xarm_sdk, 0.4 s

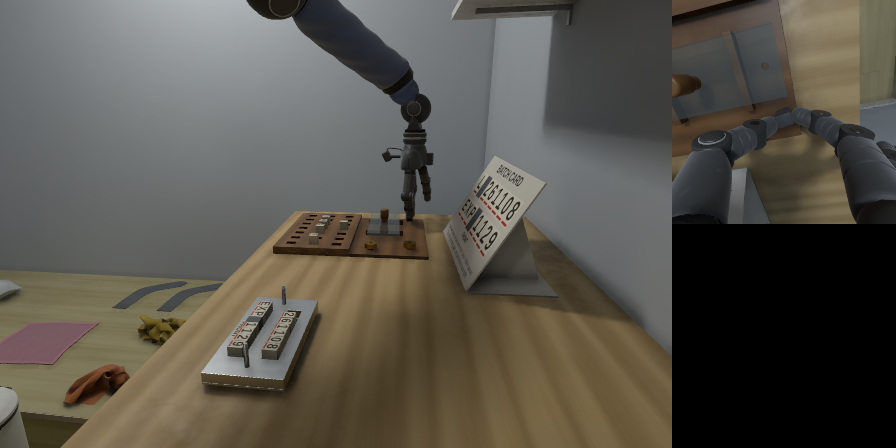R 847 -836 841, -1 0 -100, 97 -22 -1, 65, tips 0 -19 177, 15 18 178, -15 118 160. Base. Camera -299 -848 1122, 94 18 -27, 19 -98 -1
arm.set_servo_cartesian([847.2, -835.8, 841.2, -179.5, 0.2, 77.1])
arm.set_gripper_position(362)
arm.move_thumb(0.0, -19.1, 177.0)
arm.move_index(15.2, 18.0, 178.3)
arm.move_middle(-15.2, 118.3, 160.3)
base.move(0.0, 0.0, 0.0)

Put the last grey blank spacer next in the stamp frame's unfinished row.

arm.set_servo_cartesian([847.5, -835.8, 841.1, -179.6, 0.2, 77.1])
arm.set_gripper_position(270)
arm.move_thumb(0.0, -12.6, 175.1)
arm.move_index(15.2, 10.7, 177.1)
arm.move_middle(-15.2, 118.5, 160.1)
